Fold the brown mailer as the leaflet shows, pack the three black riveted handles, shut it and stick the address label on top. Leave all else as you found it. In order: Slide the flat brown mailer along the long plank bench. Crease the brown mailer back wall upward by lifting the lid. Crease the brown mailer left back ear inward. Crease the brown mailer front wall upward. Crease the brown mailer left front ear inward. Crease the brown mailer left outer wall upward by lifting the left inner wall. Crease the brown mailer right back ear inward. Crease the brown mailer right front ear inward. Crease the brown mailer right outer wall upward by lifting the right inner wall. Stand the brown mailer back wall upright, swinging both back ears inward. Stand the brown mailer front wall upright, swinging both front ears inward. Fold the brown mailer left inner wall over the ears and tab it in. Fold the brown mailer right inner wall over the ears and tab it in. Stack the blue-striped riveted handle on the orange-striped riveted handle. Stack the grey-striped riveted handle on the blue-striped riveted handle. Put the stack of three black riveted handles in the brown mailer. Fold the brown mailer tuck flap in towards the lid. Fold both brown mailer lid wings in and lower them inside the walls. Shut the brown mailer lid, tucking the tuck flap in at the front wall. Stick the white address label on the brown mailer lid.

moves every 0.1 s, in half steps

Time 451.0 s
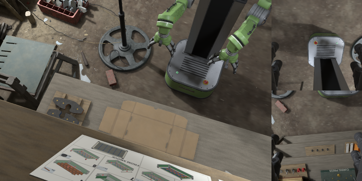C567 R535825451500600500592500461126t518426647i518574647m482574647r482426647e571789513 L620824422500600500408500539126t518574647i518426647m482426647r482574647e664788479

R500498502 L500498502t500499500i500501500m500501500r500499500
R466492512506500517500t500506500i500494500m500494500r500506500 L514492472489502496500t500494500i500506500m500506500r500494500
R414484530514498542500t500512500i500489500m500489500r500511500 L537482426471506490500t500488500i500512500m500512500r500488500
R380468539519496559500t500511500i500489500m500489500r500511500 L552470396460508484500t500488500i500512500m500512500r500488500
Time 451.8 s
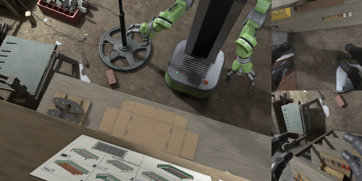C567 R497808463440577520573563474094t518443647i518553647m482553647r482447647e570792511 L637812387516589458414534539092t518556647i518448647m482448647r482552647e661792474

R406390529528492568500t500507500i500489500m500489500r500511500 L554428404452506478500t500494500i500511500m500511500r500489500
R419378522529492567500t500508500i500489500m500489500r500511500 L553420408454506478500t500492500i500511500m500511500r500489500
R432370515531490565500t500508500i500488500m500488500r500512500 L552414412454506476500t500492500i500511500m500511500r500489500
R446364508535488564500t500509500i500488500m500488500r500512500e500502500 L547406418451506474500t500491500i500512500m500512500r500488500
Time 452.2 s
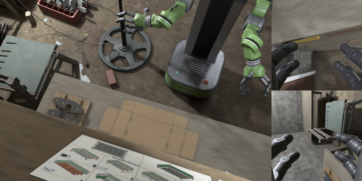C567 R480782467412538527538592495071t518452647i518539647m482539647r482461647e569794509 L648795367527568431423558527071t518547647i518461647m482461647r482539647e660794469

R459358499537488563500t500509500i500488500m500488500r500512500 L544398424451508472500t500491500i500512500m500512500r500488500
R477356489539486563500t500509500i500488500m500488500r500512500 L538390434451508472500t500491500i500512500m500512500r500488500
R489354478541486563500t500510500i500489500m500489500r500511500 L534384441449508473500t500490500i500511500m500511500r500489500
R505358466544484560500t500512500i500494500m500494500r500506500 L528378451448508471500t500488500i500506500m500506500r500494500
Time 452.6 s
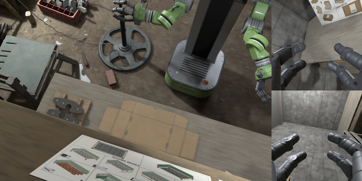C567 R475751464403490522496597524046t518464647i518526647m482526647r482474647e569795508 L656772353532534412438578508046t518536647i518474647m482474647r482526647e659796465

R518360453548484559500t500512500i500496500m500496500r500504500 L522374460448508469500t500488500i500504500m500504500r500496500
R534368441552484558500t500505500 L510368471447510467500t500498499i500503499m500503499r500497499
R545382428556486557500t500508498i500485496m500485496r500515496 L500366482447512467500t500492498i500515496m500515496r500485496
R553398418560486556500t500503500i500499500m500499500r500501500 L488368492447514465500t500496500i500501500m500501500r500499500
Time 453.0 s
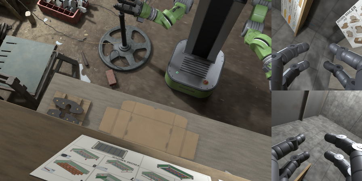C567 R482724450414450501458573554027t518475646i518518645m482518645r482482645e568795507 L657743347529494404457588481028t518526646i518482645m482482645r482518645e659798462

R561414408563486553500t500506499i500494498m500494498r500506498 L476370503447514463500t500494499i500506498m500506498r500494498
R566436403567488551500t500501501i500507502m500507502r500494502 L462380515448516462500t500487496i500513495m500513495r500487495
R570456400568490548500i500505501m500505501r500496501 L450388526450518462500t500499500i500495501m500495501r500505501
R570476400568490546500 L438402534454522459500
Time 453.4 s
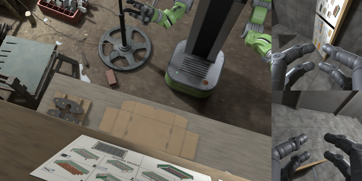C567 R496711428435431467437524574029t518477647i518522647m482522647r482479647e568794507 L648718350511455411476586454017t518518645i518486644m482486644r482514644e659798460

R570494400570492546500 L427414541455524457500t500506503
R566514403569494544500 L416432548459526456500
R563530408567494544500r500499500 L409450551464526457500
R559546417567494544500 L404468555468528456500
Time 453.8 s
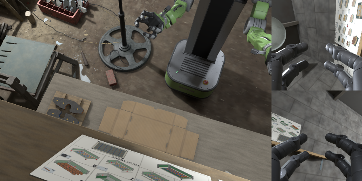C567 R510716407457439433436468570031t518477647i518523647m482523647r482477647e569791508 L630705359480435427491575435030t518523647i518477646m482477646r482523646e660793463

R557558424569494544500 L398484558469530454500e514430544
R554570432569494544500e500496498 L393504561474532448500e506468517
R550582440568494546500e494510491 L389530554481532445500e500494502
R535572457553496537500e496508493 L414538538490526455500e500498500
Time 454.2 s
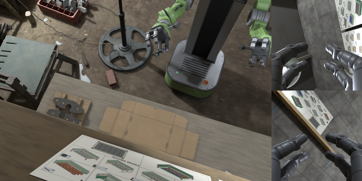C567 R520732393474467409452423542031t518477647i518523647m482523647r482477647e569790509 L607707371444438445502565424030t518523647i518477646m482477646r482523646e662784469

R518536480529496520500e497500497 L457520520494514475500e500498498
Le500498498
hold
R503498505500500500500
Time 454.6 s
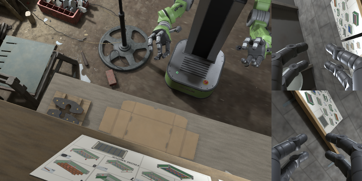C567 R522734391477473407455418535031t518477647i518523647m482523647r482477647e569790508 L604709372438441449503564423030t518523647i518477646m482477646r482523646e662784469

hold
hold
hold
hold
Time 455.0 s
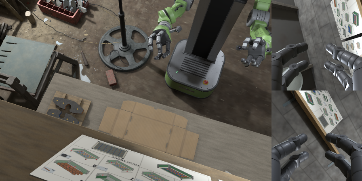C567 R522735391477473407455418535031t518477647i518523647m482523647r482477647e569790508 L604709372438441449503564423030t518523647i518477646m482477646r482523646e662784469

R500498502 L501498504
hold
hold
L501498504
hold
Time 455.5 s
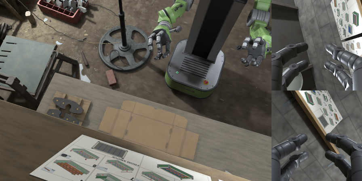C567 R522734391477473407455418535031t518477647i518523647m482523647r482477647e569790508 L604709373438441449503564423030t518523647i518477646m482477646r482523646e662784469

R502506502505500503500t500498500i500503500m500503500r500497500 L495504505499502496500t500503500i500497500m500497500r500503500
R517538492525496519500t500492500i500508500m500508500r500492500e500498500 L466530520497510478500t500508500i500492500m500492500r500508500e499510496
R531574483547492537500t500487500i500513500m500513500r500487500 L434560535496520456500t500510500i500490500m500490500r500510500
R535596484560488548500t500483500i500517500m500517500r500483500 L425586539499522443500
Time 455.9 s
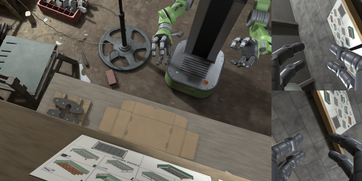C567 R526745388483491402470406514049t518467647i518532647m482532647r482468647e569789508 L594717377423454456509561421046t518531647i518469647m482469647r482531647e662785469

R532600495561486552500t500482500i500519500m500519500r500481500 L434602535502520438500i500496500m500496500r500504500
R528602508560482550500t500482500i500519500m500519500r500481500e496506493 L451618527508518435500
R527600519558478550500t500482500i500519500m500519500r500481500e493514485 L468628520514514433500
R523596530557474551500t500483500i500519500m500519500r500481500e493508489 L489634513518508432500
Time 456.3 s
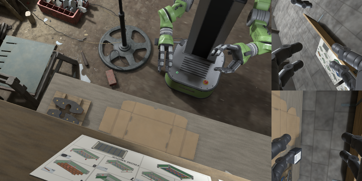C567 R532768390493529404508405471094t518444647i518555647m482555647r482445647e568791507 L585744382407496463528558423050t518533647i518467647m482467647r482533647e662784469

R519592539557470551500t500481499i500519499m500519499r500481499 L506638509518504432500
R515584548555468551500t500485499i500516499m500516499r500484499 L528636506520498434500
R512580555554464549500e496498491 L548634504522492434500
R507572560552462548500t500496500i500505500m500505500r500495500 L566624502524488433500
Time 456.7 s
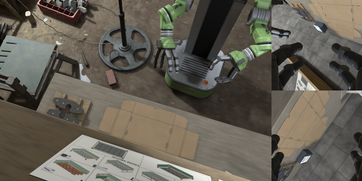C567 R535786400497561421549432446126t518427646i518573646m482573646r482427646e568790507 L592774383418544464556549432050t518533647i518467647m482467647r482533647e663783471

R500564564549460546500t500498500 L582616498524484433500
R495558569549458544500t500499500 L598604496522478436500
R490550572547456543500e496502491 L611590500520474436500
R484540573546454541500 L622574503518470436500
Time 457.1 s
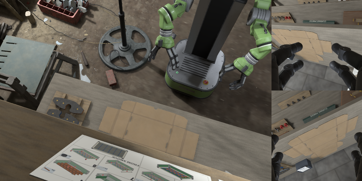C567 R533799415495583444582471450126t518425646i518574647m482574647r482426647e568790506 L614796382453580463583526450050t518533647i518467647m482467647r482533647e663783470

R481532570543456537500 L620556506517470441500
R488518546530472524500 L579530505510480461500
L530510504
R500500502502498502500 Le490550463
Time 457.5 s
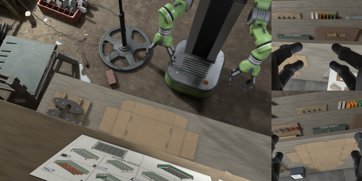C567 R531803423491590458592491461126t518425646i518574647m482574647r482426647e567789506 L628803383476590464592509461050t518533647i518467647m482467647r482533647e663783470

Le490550463
R500498502 Le490550463
Le490550463
L500498502
R503498503 Le488550466
Le488550466
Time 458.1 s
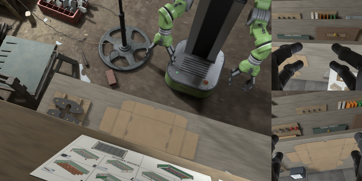C567 R531802423491590458592491462126t518425646i518574647m482574647r482426647e568789506 L628802383476590464592509461050t518533647i518467647m482467647r482533647e662783470

Le490550465
Le490550465
R500498502 Le490550465
Le490550465
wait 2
Le499508494
hold
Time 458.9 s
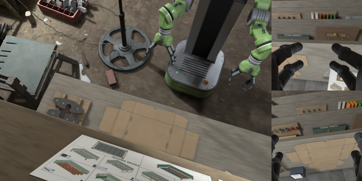C567 R531802423491590458592491462126t518425646i518574647m482574647r482426647e567789506 L628802383476590464592509461050t518533647i518467647m482467647r482533647e662784470

hold
hold
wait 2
B502498501
B509491502
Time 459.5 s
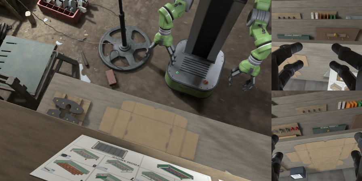C567 R531802423491590458592491462126t518425646i518574647m482574647r482426647e567789506 L628802383476590464592509461050t518533647i518467647m482467647r482533647e662784469

B519481504
B528471506
L487502495502500498500 B536463508
L487502497 B542458510
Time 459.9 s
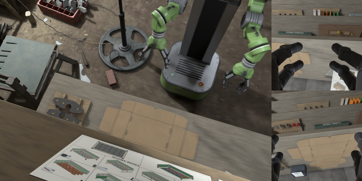C567 R520802417491590457593492463126t518425646i518574647m482574647r482426647e553789499 L617802378477590463592509463050t518533647i518467647m482467647r482533647e649784464

B545455510
B544455510
B542457510
B538462509
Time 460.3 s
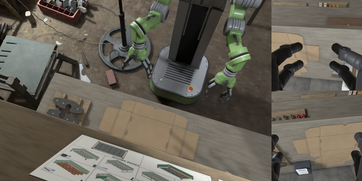C567 R497803403493590458594491466126t518425646i518574647m482574647r482426647e530789487 L595803367479591463594508466050t518533647i518467647m482467647r482533647e626784455

B531469507
B522477505
L509498503 B513486503
hold
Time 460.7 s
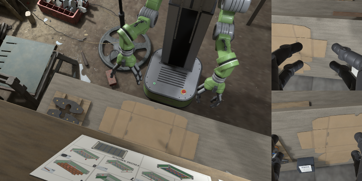C567 R485803395494590458594491468126t518425646i518574647m482574647r482426647e517789480 L584803361479591463594508467050t518533647i518467647m482467647r482533647e614784450

hold
hold
hold
hold
